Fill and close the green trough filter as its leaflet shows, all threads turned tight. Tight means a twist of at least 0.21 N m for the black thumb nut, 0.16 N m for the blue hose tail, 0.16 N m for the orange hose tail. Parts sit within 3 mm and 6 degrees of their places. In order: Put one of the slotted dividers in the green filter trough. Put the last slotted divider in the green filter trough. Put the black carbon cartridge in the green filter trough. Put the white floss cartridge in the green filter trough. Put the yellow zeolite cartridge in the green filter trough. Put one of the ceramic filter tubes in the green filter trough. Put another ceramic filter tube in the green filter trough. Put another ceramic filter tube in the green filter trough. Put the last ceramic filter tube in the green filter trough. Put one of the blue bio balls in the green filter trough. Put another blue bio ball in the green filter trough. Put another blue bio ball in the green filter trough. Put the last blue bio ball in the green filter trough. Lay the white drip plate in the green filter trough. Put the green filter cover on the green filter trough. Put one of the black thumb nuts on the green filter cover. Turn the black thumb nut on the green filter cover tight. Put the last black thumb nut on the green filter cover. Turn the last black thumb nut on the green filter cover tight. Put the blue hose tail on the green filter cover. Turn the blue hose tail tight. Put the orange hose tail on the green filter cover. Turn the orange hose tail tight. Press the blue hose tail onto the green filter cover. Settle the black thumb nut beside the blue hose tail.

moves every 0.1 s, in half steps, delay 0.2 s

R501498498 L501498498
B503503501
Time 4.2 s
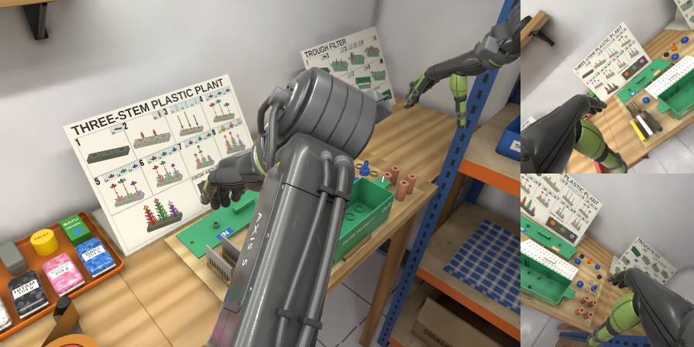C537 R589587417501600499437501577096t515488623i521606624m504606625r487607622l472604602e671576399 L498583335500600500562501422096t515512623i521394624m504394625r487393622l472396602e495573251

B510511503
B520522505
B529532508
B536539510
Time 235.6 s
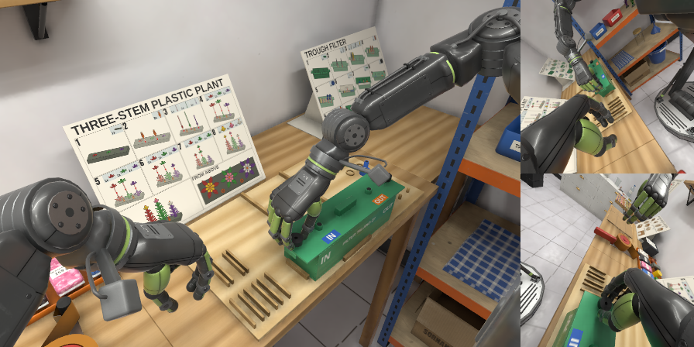C537 R516627365501600500414501449020t514528624i521562626m504562626r487556622l472558609e599543401 L474604320500600500427500432019t515470624i524436626m506435626r490460566l479461560e449562232

R505500498500538500500e515532510
R504498500500538500500e523554517
R504498500500540500500t504516496i500489496e519558515
R504500500500546500500
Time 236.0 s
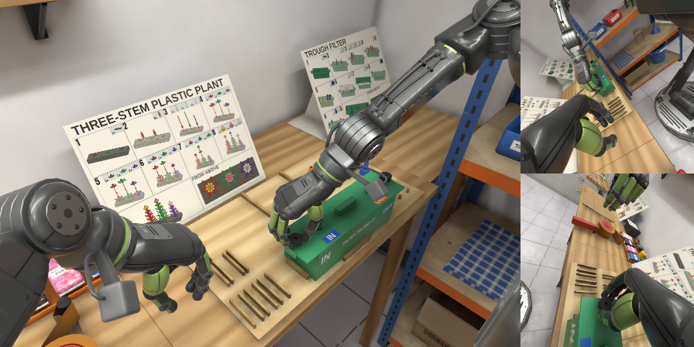C537 R516627365501600500403501477019t514528624i521562626m504562626r487556622l472558609e598539400 L474604320500600500427501432019t515470624i524436626m506435626r490460566l479461560e449562232

R503500499501566498500
R503498499501586498500
R503498499500602500500e432530495
R502500501500612500500
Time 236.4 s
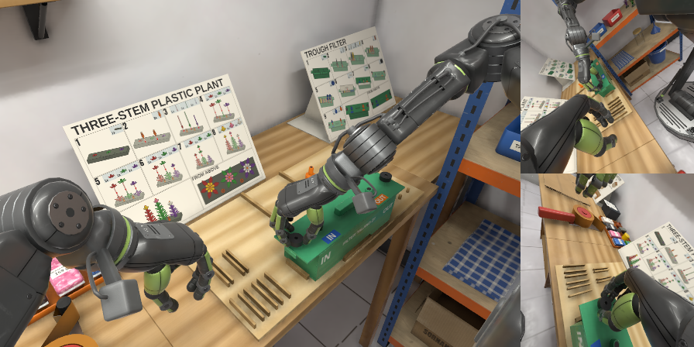C537 R516627365501600500401501513019t515528624i522562625m504562626r487556622l472558609e600550403 L474604320500600500427501432019t515470624i524436626m506435626r490460566l479461560e449562231

R502498501502618501500e390526472
R503498499503618499500
R503500499501618498500e395512455
R503498499499618497500e403470448
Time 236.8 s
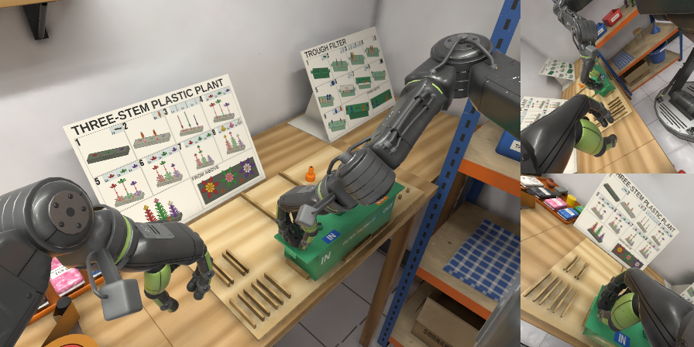C537 R516627366500600499440501580019t515527624i522561625m504561626r487556622l472558609e582556400 L474604320500600500427500432019t515470624i524436626m506435626r490460566l479461560e449562232

R504498497501584498500e433468459
R504498497501538498500
hold
hold
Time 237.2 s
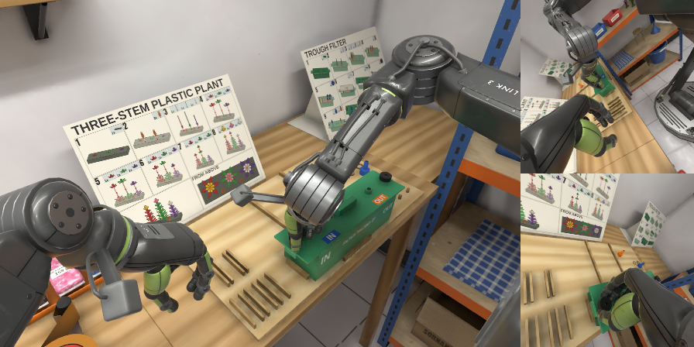C537 R516627366500600500513499599019t514527624i522561625m504562626r487556622l472558609e564554391 L474604320500600500427501432019t515470624i524436626m506435626r490460566l479461560e449562232

R500496496t503515496i498491497m501493497
R498496495500490500500t501507499i499496499m500497499
R498494495500450500500t500499500i501500500m500501500
R500492496500410500500t500497500i501502500m500502500r500503500l500503500e548466524
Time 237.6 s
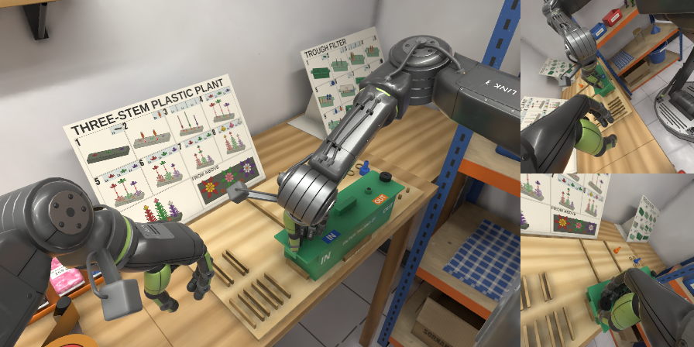C537 R516627366501600500517500599019t514527624i522562625m504562626r487556622l472558609e563554390 L474604320500600500427500432019t515470624i524436626m506435626r490460566l479461560e449562232

R502492496500388500500t500495500i501504500m500504500r500505500l500505500e578462537
R506492497498382499500t500493500i499508500m500509499r500511500l499513500e595470538
R508494498498382499500t501497500m501508499l500509500e611476539
R507498499500382500500m501505499r500509500l500509500
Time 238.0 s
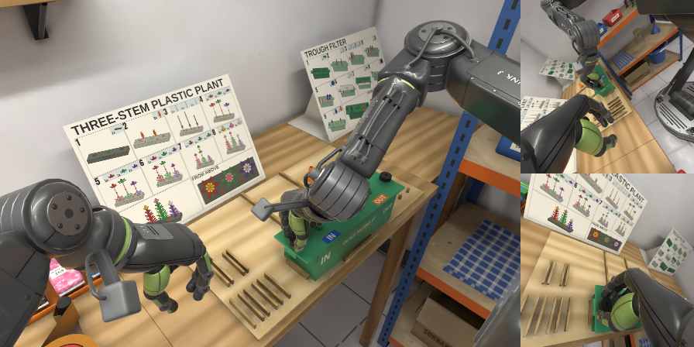C537 R515626366501600500462500593025t514525625i522564625m503565626r487558622l472560609e572548395 L474604320501600500427501432019t515470624i524436626m506435626r490460566l479461560e449562231

R506498501499390502500t501501500m501500500r500507500l501505500e595478517
R506498501497396501500t500501500m500499500
R504496500497422501500
R500496500499456502500l500501500
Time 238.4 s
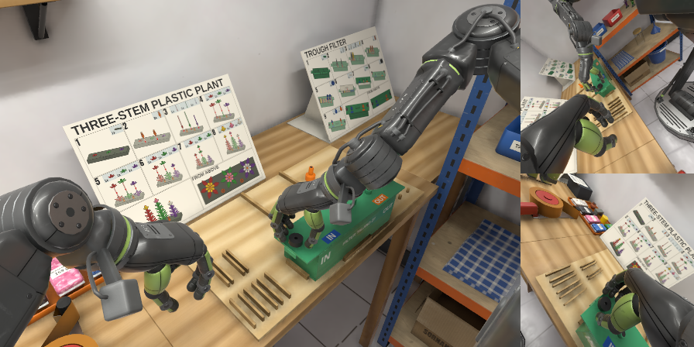C537 R516626365502600500405501532035t515521625i521571626m504573625r487569622l472572609e593544401 L474604320500600500427500432019t515470624i524436626m506435626r490460566l479461560e449562231

R500498500499476502500
R502498501500480500500
R504498502500482500500e486468488
R503498499498482499500
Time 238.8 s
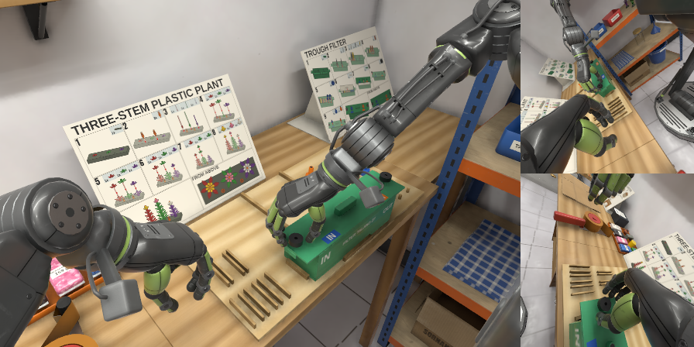C537 R516626365501600500400501491034t515522625i521571626m504572625r487572622l472573609e598538400 L474604320500600500427501432019t515470624i524436626m506435626r490460566l479461560e449562232

R503498499498482499500
R502500496500480500500
R503498499500482500500e469458474
R503496504500484500500e484480487
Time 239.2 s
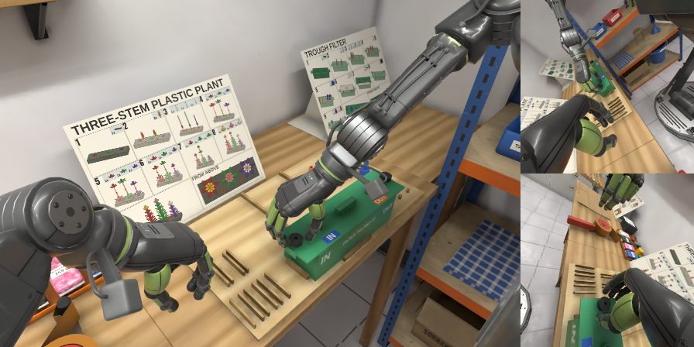C537 R516626365501600500403501477034t515522625i521571626m504572625r487572622l472574609e594530397 L474604320500600500427500432019t515470624i524436626m506435626r490460566l479461560e449562232

R502498501502482501500e507514508
R504500497500480500500e526548528
R504500497500470500500
R504498502500456500500e547612544
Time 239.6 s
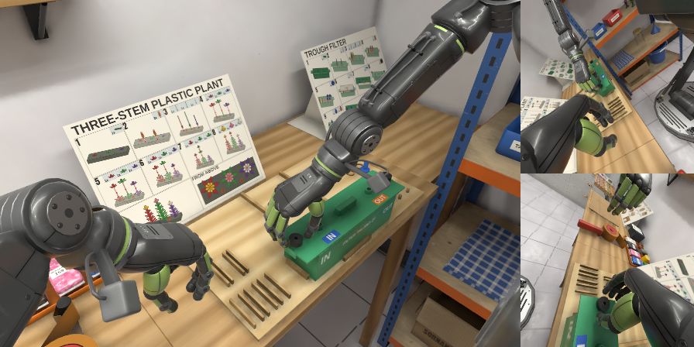C537 R516625366501600500406501465034t515522625i521571626m504572625r487572622l472574609e591526394 L474604320500600500427501432019t515470624i524436626m506435626r490460566l479461560e449562232

R505500503500444500500
R506498501497438501500
R503498499499426502500e477560506
R503498499500406500500
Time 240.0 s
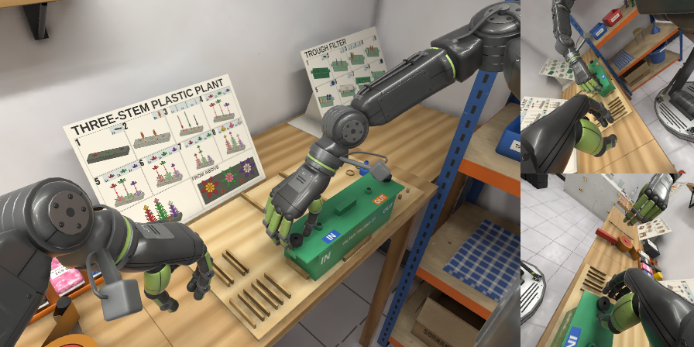C537 R516626366502600500421501438034t515522625i521571626m504572625r487572622l472574609e599546402 L474604320500600500427500432019t515470624i524436626m506435626r490460566l479461560e449562231

R500498500500390500500e418538488
R500500500500384500500
R500500500500382500500e393514467
R502500501501382498500
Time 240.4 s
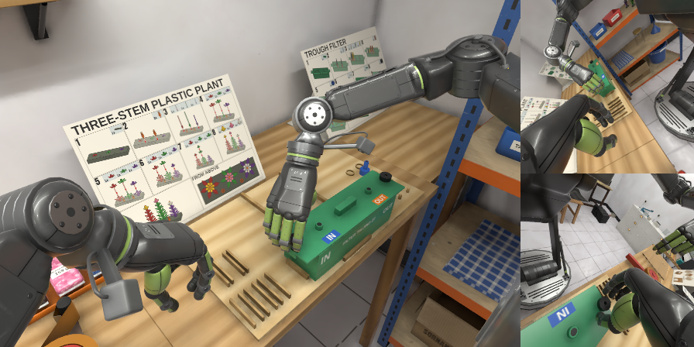C537 R517625366501600500476500403034t515522625i521571626m504572625r487572622l472574609e590557402 L474604320500600500427500432019t515470624i524436626m506435626r490460566l479461560e449562231

R502498501503382499500e404500455
R502502501503382499500
R502504501503382499500e425490453
R502506501503382499500
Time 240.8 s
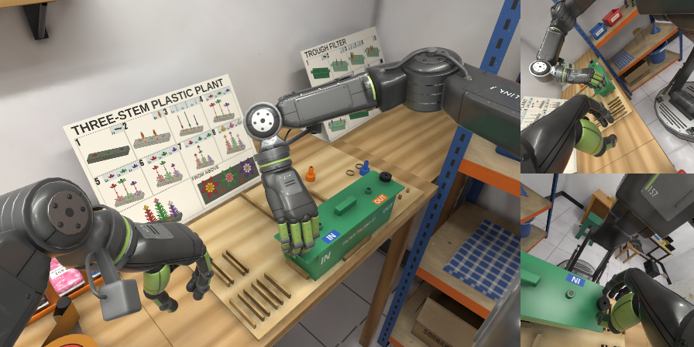C537 R516626366501600499559499419034t515522625i521571626m504572625r487572622l472574609e569559394 L474604320500600500427500432019t515470624i524436626m506435626r490460566l479461560e449562231

R501502503503408499500
R501500503503452499500
hold
hold
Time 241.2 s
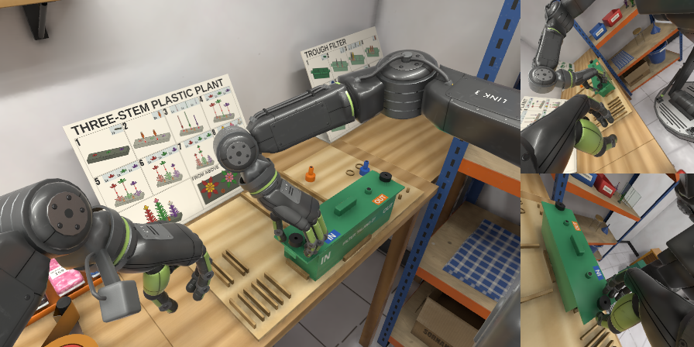C537 R516627366502600499599498486034t515522625i521571626m504572625r487572622l472574609e558558387 L474604320500600500427501432019t515470624i524436626m506435626r490460566l479461560e449562231

hold
hold
Rt500507500i500493500m500494500r500493500l500494500
R504498500502502501500t500502500i500498500m500499500r500494500
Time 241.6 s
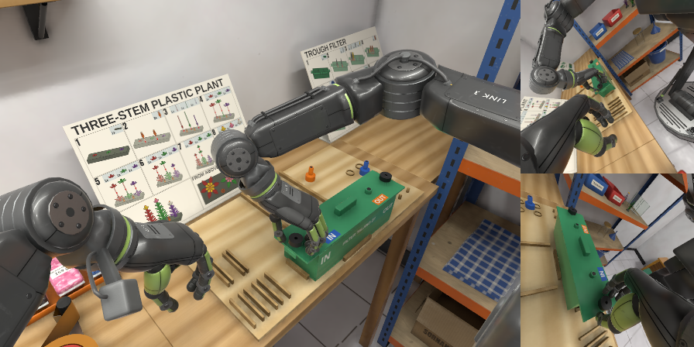C537 R516627366502600500600498492034t515522625i521571626m504572625r487572622l472574609e557558386 L474604320500600500427500432019t515470624i524436626m506435626r490460566l479461560e449562232

Rt501508498i499496499m500498499r500494500l500494500
R504498500499502502500t500505500i500494500m500495500r500494500l500495500
Rt500504500i500495500m500496500l500495500
R504498500500510500500t500497500i500501500m500496500
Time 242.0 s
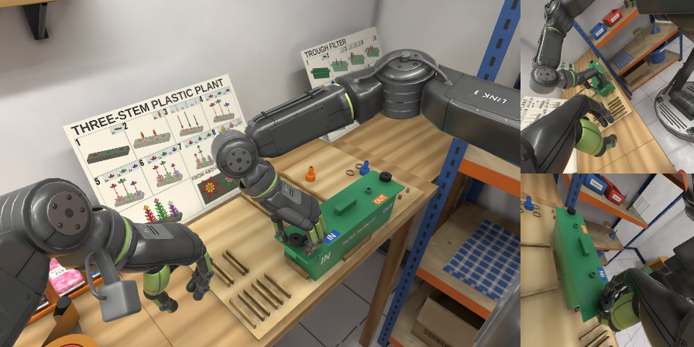C537 R516627366502600501600498491027t515526624i521567625m504569625r487566622l472568609e557558386 L474604320500600500427501432019t515470624i524436626m506435626r490460566l479461560e449562231

R504498500500550500500t500502499i500497499m500500499r500497500l500497500e513502509
R504500500500592500500t501510497i499494498m500499499
R504500502502612501500t501516496i499490498m500497499e550512534 Le499498502
R504500500500618500500
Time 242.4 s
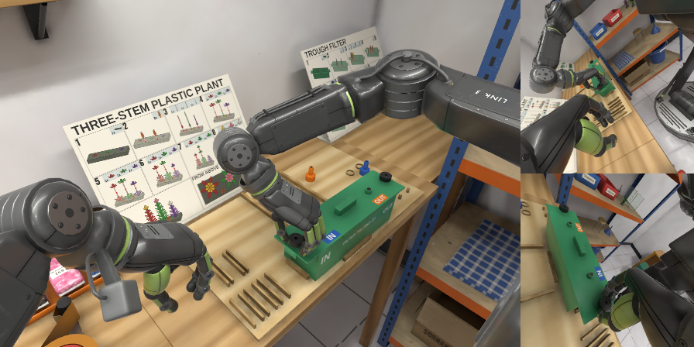C537 R516627366501600500597499475024t515527624i521566625m504565625r487561622l472563609e559558387 L474604320500600500427501432019t515470624i524436626m506435626r490460566l479461560e449562232

R505498498499618502500t503515496i499489497m500496499e581504544 Le499498502
R505498498501616503500t503515496i499488497
R505498498502616501500e598492537
R504500497500616500500e596486529
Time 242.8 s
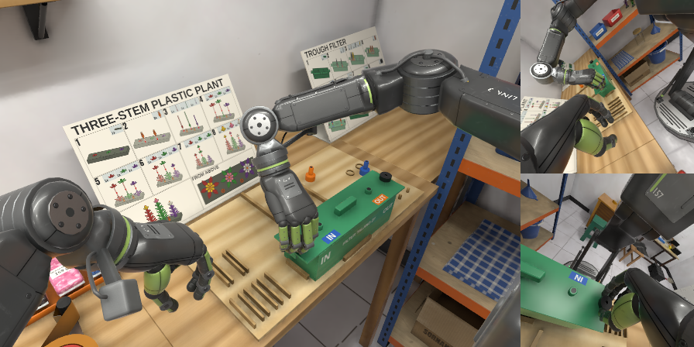C537 R516627366502600500545499411020t514530624i521565626m504565625r487559622l472562609e572560396 L474604320500600500427501432019t515470624i524436626m506435626r490460566l479461560e449561231

R503500499501616503500
R503500499501610503500e576460511
R503498499501590503500
R501500498501570503500
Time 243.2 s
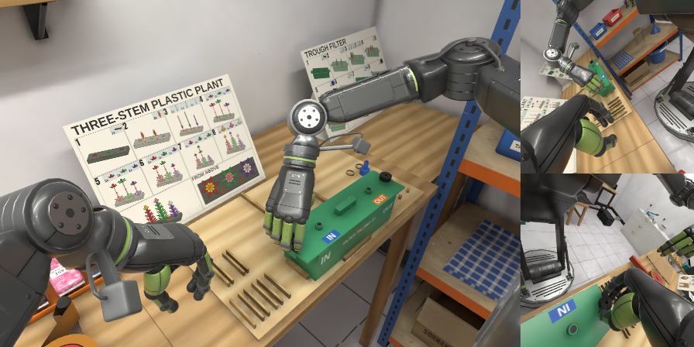C537 R517627366502600500461501408020t514530624i521565626m504565625r487559622l472562609e593557402 L474604320500600500427501432019t515470624i524436626m506435626r490460566l479461560e449562231

R501500498502560501500e501440489
R501500498502556501500e475410475
R501500498500548500500t503514496i500489496m500497499
R503498499500536500500e469436474
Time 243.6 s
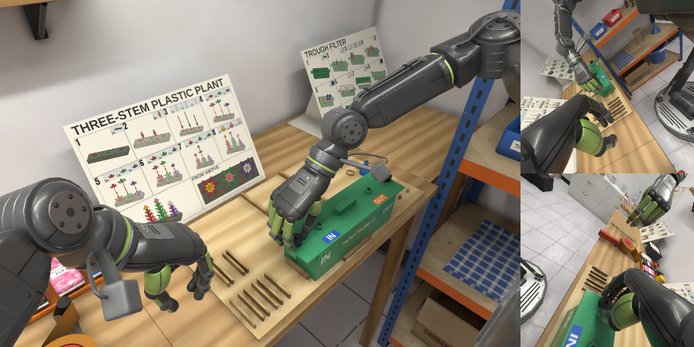C537 R517627366501600500417501444020t514530624i521565626m504565625r487559622l472562609e599545402 L474604320500600500427500432019t515470624i524436626m506435626r490460566l479461560e449561231

R503500499500530500500t503510497i500491497m500498499
R503500499500530500500
R503498499500530500500t504511497e527556521
R503498499500530500500t504514497i499491498e527562521
